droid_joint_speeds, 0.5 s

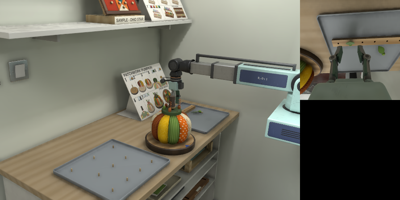R joints -1 89 105 105 0 -91 2, 713 15 100, -3 0 -100, -1 -100 0, 44. Torso joints 666. Base. Camera -81 1462 661, 53 -79 -32, -82 -56 2

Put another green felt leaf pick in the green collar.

[0.00, -0.05, 0.006, 0.006, 0.00, 0.01, -0.01, 0.54, 0.000, 0.000, 0.000, 0.000]
